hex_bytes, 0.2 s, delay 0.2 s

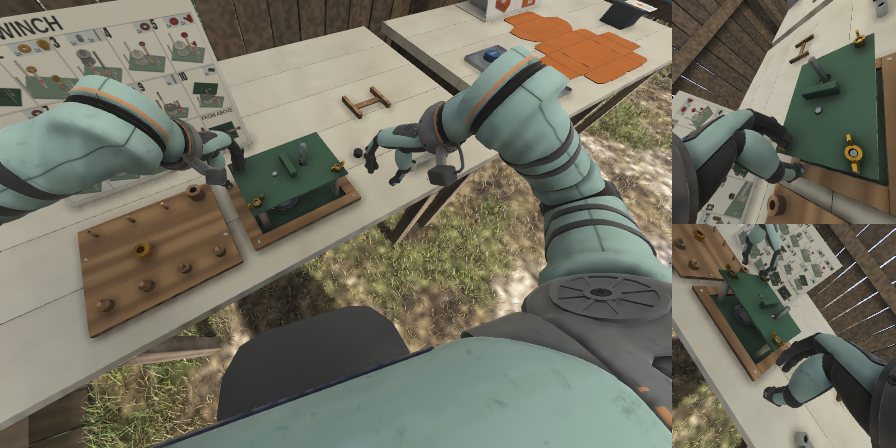R 101 315 270, 1 100 -2, -72 2 69, 32, tips 13 17 104, 20 62 105, 6 62 105. L -179 340 278, 0 100 0, -16 0 -99, 33, tips 13 -17 105, 20 -62 105, 6 -62 106. Base. Camera 457, 4 89 46, 100 -5 0

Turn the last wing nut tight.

8018098028008008009AC8008008008008008008008008007A577787A8008008009C08008008008008008008037E3804800800800
